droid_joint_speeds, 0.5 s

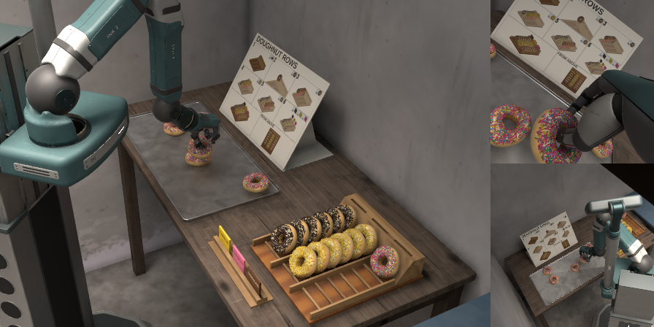R joints -60 48 135 -50 14, 265 397 898, -3 23 -97, 65 74 15, 13, tips 16 26 124, 15 64 125, 7 44 64. Torso joints 753. Base. Camera 836 -1047 1903, -25 78 -57, 95 31 1

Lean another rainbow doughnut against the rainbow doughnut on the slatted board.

[0.50, 0.01, 0.00, -0.14, 0.25, 1.00, 0.000, 0.000, 0.000, 0.000, 0.000, 0.000, 0.000, 0.000, 0.000, 0.000, 0.000, 0.000, 0.000]
